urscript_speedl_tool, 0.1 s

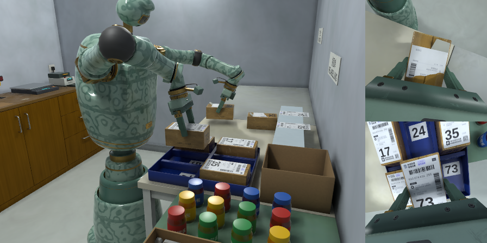R 13 329 968, 24 97 -7, -34 1 -94, 82. L 193 395 1499, -39 92 10, 24 0 97, 81. Base. Camera 475, -1 30 95, 100 2 0

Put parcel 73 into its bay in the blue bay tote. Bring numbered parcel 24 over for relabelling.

speedl(in_tool([-0.019, 0.047, -0.005, -0.03, 0.03, 0.02]), a=5) # right
rq_move(76) # right
speedl(in_tool([0.000, 0.000, 0.000, 0.00, 0.00, 0.00]), a=5) # left
rq_move(80) # left
set_base([0.000, 0.000, 0.00])
